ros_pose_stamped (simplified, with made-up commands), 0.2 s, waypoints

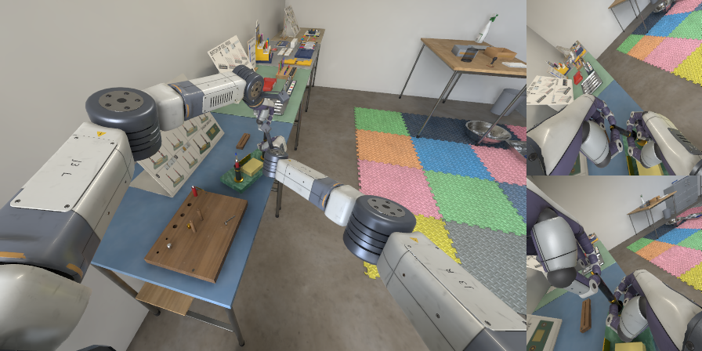R 797 154 871, 57 70 -44, 77 -64 0, 0, tips 18 36 106, 19 56 108, 7 45 63, -10 43 56, -22 42 51. L 793 147 938, 1 3 -100, -98 21 -1, 2, tips 17 -35 106, 19 -57 108, 7 -45 62, -10 -43 55, -22 -42 50. Head 12 44. Camera 130 17 1348, 71 15 -69, 20 -98 0
right_pose: {position: {x: 0.7972, y: 0.1542, z: 0.8711}, orientation: {x: -0.766, y: -0.361, z: -0.480, w: 0.228}}
right_gripper: {position: 0.0000}
right_thumb: {thumb_x: 0.0175, thumb_y: 0.0363, thumb_z: 0.1061}
right_index: {index_x: 0.0189, index_y: 0.0558, index_z: 0.1081}
right_middle: {middle_x: 0.0066, middle_y: 0.0451, middle_z: 0.0631}
right_ring: {ring_x: -0.0099, ring_y: 0.0431, ring_z: 0.0558}
right_little: {little_x: -0.0219, little_y: 0.0420, little_z: 0.0511}
left_pose: {position: {x: 0.7928, y: 0.1474, z: 0.9382}, orientation: {x: -0.627, y: 0.779, z: 0.007, w: 0.013}}
left_gripper: {position: 0.0015}
left_thumb: {thumb_x: 0.0172, thumb_y: -0.0345, thumb_z: 0.1064}
left_index: {index_x: 0.0189, index_y: -0.0572, index_z: 0.1084}
left_middle: {middle_x: 0.0067, middle_y: -0.0450, middle_z: 0.0624}
left_ring: {ring_x: -0.0099, ring_y: -0.0427, ring_z: 0.0555}
left_little: {little_x: -0.0218, little_y: -0.0421, little_z: 0.0504}
head: {pan: 0.206, tilt: 0.763}

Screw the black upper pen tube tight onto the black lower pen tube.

right_pose: {position: {x: 0.7971, y: 0.1532, z: 0.8702}, orientation: {x: -0.766, y: -0.366, z: -0.477, w: 0.227}}
right_thumb: {thumb_x: 0.0212, thumb_y: 0.0609, thumb_z: 0.0905}
right_index: {index_x: 0.0257, index_y: 0.0315, index_z: 0.0850}
right_middle: {middle_x: 0.0066, middle_y: 0.0443, middle_z: 0.0629}
right_ring: {ring_x: -0.0100, ring_y: 0.0434, ring_z: 0.0555}
right_little: {little_x: -0.0212, little_y: 0.0413, little_z: 0.0512}
left_pose: {position: {x: 0.7930, y: 0.1468, z: 0.9372}, orientation: {x: -0.469, y: 0.883, z: 0.006, w: 0.011}}
left_gripper: {position: 0.0000}
left_thumb: {thumb_x: 0.0199, thumb_y: -0.0546, thumb_z: 0.0934}
left_index: {index_x: 0.0225, index_y: -0.0372, index_z: 0.0934}
left_middle: {middle_x: 0.0067, middle_y: -0.0450, middle_z: 0.0632}
left_ring: {ring_x: -0.0100, ring_y: -0.0439, ring_z: 0.0550}
left_little: {little_x: -0.0214, little_y: -0.0421, little_z: 0.0504}
